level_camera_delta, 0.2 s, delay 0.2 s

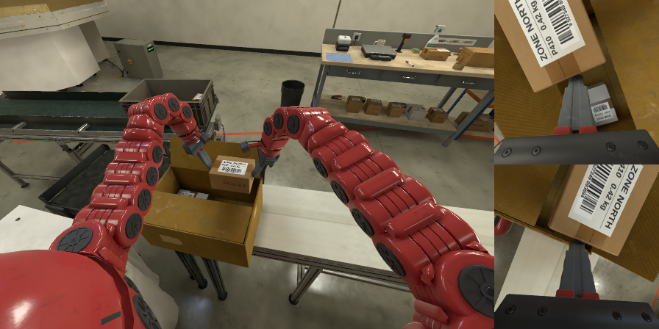R 30 542 494, -26 96 14, -12 -18 98, 0. L -139 549 533, 33 94 -7, -51 12 -85, 0. Camera 843, 0 71 71, 100 0 0

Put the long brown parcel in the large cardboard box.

R428538505494502488500 L445542505499504494500
